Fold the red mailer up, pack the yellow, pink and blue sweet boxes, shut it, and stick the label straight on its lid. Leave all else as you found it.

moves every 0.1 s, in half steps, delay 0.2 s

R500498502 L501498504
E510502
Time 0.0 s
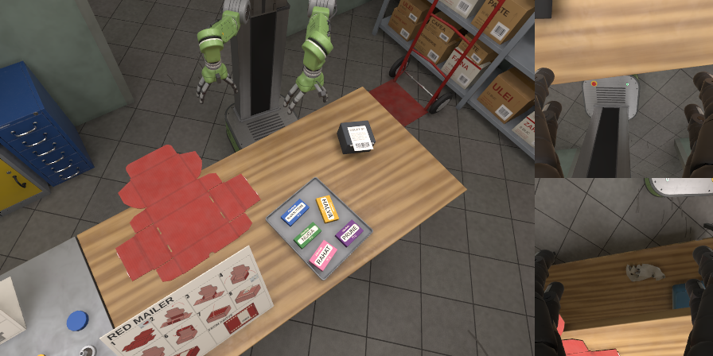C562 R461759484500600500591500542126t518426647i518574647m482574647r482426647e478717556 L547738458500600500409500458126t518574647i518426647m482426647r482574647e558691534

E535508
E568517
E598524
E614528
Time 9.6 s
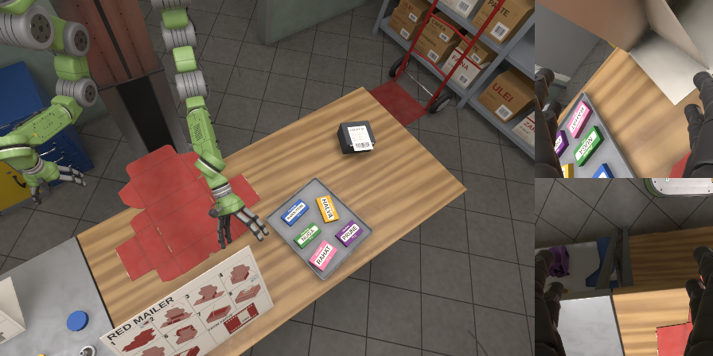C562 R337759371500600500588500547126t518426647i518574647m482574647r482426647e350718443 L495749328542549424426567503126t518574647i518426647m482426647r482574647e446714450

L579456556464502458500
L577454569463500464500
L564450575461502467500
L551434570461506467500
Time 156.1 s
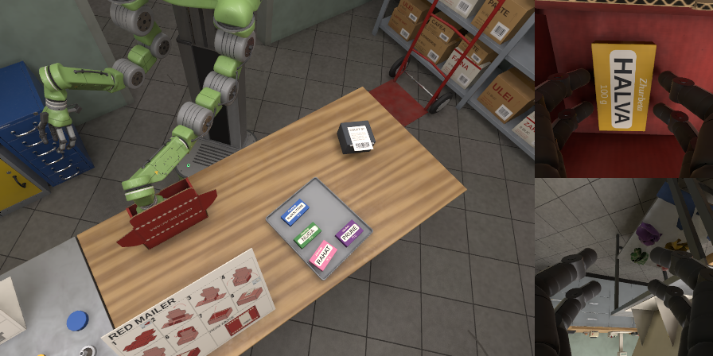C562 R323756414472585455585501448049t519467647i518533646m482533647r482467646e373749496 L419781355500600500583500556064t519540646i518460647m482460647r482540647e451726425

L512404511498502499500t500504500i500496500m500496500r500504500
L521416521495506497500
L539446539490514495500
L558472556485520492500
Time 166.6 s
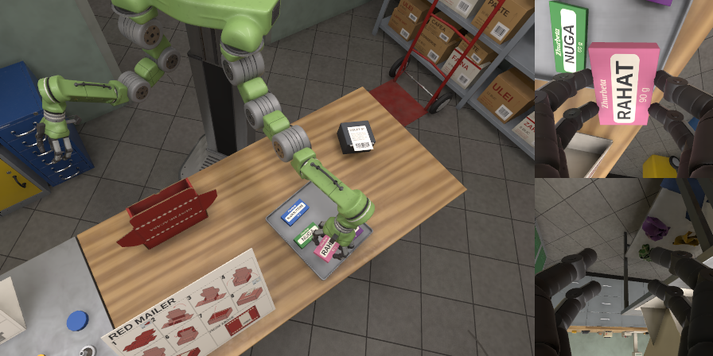C562 R324756404467585458579501439049t519467647i518533646m482533647r482467646e381750479 L565760328492599489580500440052t519534646i518465647m482466646r482534647e530719399

B466465532
B466465532
B471470528
B480480519
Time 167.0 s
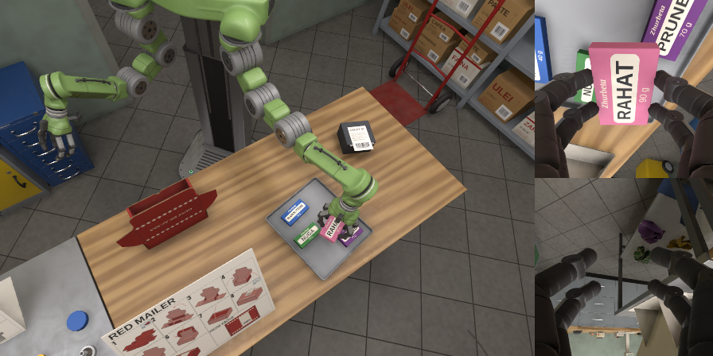C562 R325756408470585456583501445049t519467647i518533646m482533647r482467646e377750488 L571760350493599488584500446052t519534646i518465647m482466646r482534647e531719418

hold
hold
hold
hold
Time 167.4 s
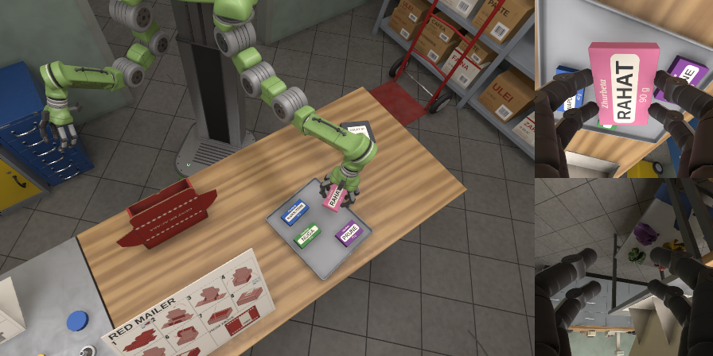C562 R324756415473585454586500450049t519467647i518533646m482533647r482467646e372750495 L573759371494599487587499451052t519534646i518465647m482466646r482534647e531719435

hold
hold
hold
hold
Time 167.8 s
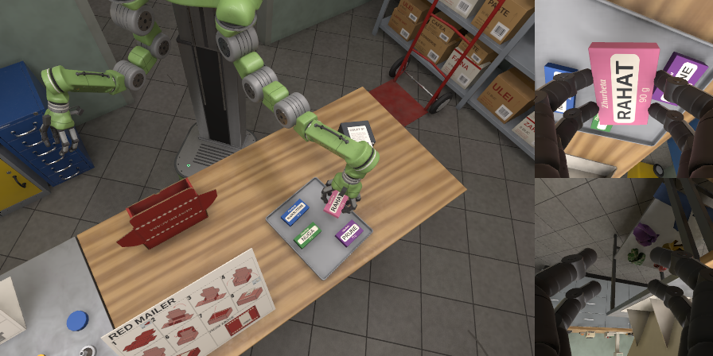C562 R326756412473585455586501450049t519467647i518533646m482533647r482467646e373750495 L575761368493599488587500451052t519534646i518465647m482466646r482534647e531719434

hold
hold
L456494512498492499500
L409490525493484498500
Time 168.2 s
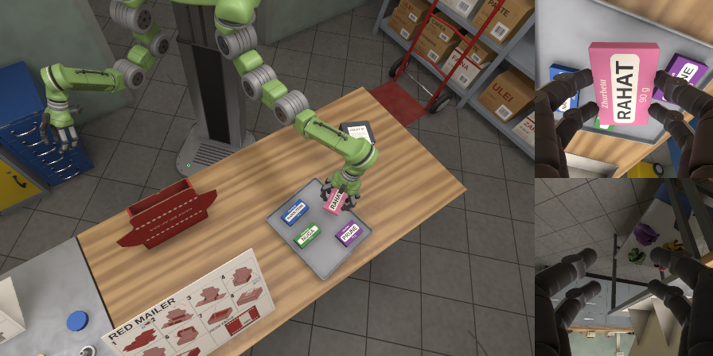C562 R325756413473585454586501450049t519467647i518533646m482533647r482467646e373750495 L574760369493599488587500451052t519534646i518465647m482466646r482534647e531719434

L388490531493482496500
L388490531493482496500
Re499502498 L392492528493484498500e425524550
L395494525494484500500
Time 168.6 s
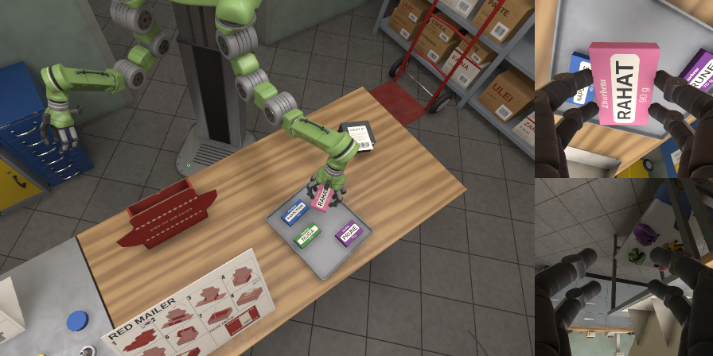C562 R325756413473585455586501449049t519467647i518533646m482533647r482467646e373750495 L560759372497599483591496459052t519534646i518465647m482466646r482534647e520727441

L395494525496482499500
L394496528496482499500e435526543
Re497502497 L391494526494482500500e441530541
L391494524494482500500
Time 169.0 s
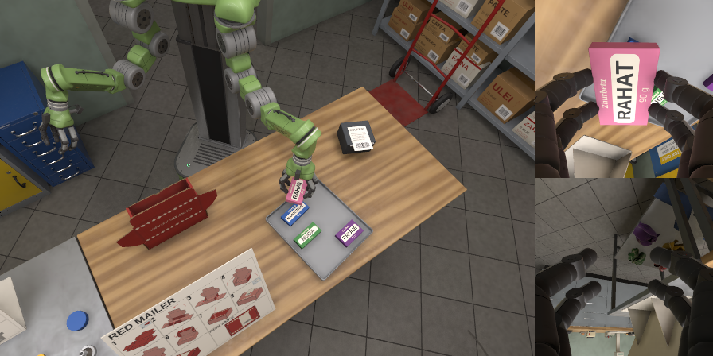C562 R325756413473585455586501450049t519467647i518533646m482533647r482467646e373750495 L537758377502597478596491472052t519534646i518465647m482466646r482534647e504733452

L392492522492480502500
L393494519493480504500
L393496517493478504500
L390496516491478505500
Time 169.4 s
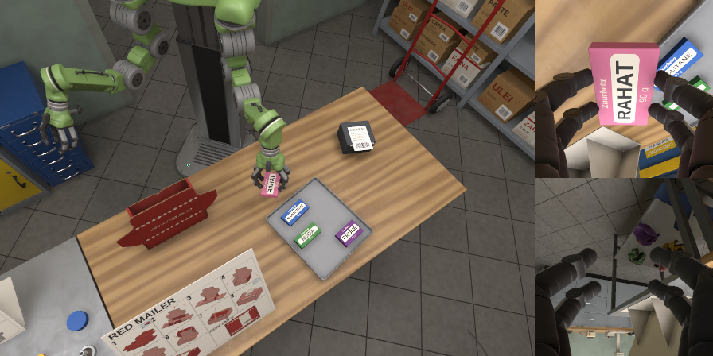C562 R325756413473585455586501450049t519467647i518533646m482533647r482467646e373750494 L514757382507596473598489487052t519534646i518465647m482466646r482534647e491739462

L392498516490478507500
L392498514490478507500
L393496511491476507500
L394496507494476508500
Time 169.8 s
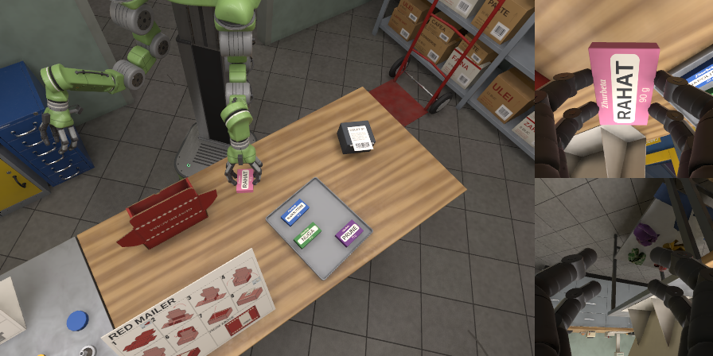C562 R325756413473585455586501450049t519467647i518533646m482533647r482467646e373750494 L491756385510594467600491504052t519534646i518465647m482466646r482534647e483743468

L397498496498476509500
L401498482500476508500
L408498468505476509500
L412500458511474509500
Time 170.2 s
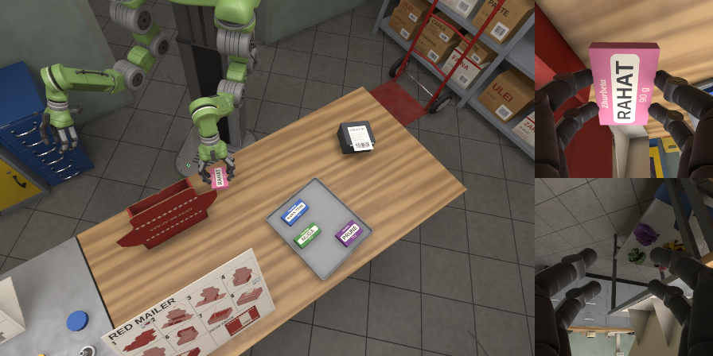C562 R325756413473585454586501450049t519467647i518533646m482533647r482467646e373750494 L468756386512593465597496523052t519534646i518465647m482466646r482534647e476743468

Re500498500 L415498447516474512500e452458416
Re500500500 L416498438518474514500e451450406
L419498431518474514500
L426498436518474512500
